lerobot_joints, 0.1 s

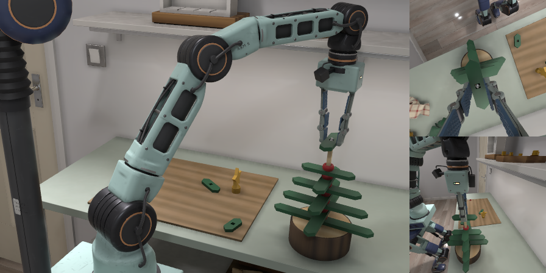R joints 28 28 -20 58 10 95 -37, 450 -341 318, 0 0 -100, 13 99 0, 29. Torso joints 317. Base. Camera -661 -467 746, 85 36 -38, 39 -92 2
{"j1.pos": 27.6, "j2.pos": 28.2, "j3.pos": -20.2, "j4.pos": 58.4, "j5.pos": 9.6, "j6.pos": 95.0, "j7.pos": -37.1, "grip.pos": 21, "t1.pos": 317.1, "forward.pos": 0.0, "left.pos": 0.0, "turn_left.pos": 0.0}

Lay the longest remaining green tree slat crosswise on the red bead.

{"j1.pos": 27.1, "j2.pos": 27.7, "j3.pos": -20.1, "j4.pos": 62.8, "j5.pos": 9.4, "j6.pos": 91.0, "j7.pos": -37.2, "grip.pos": 14, "t1.pos": 317.1, "forward.pos": 0.0, "left.pos": 0.0, "turn_left.pos": 0.0}
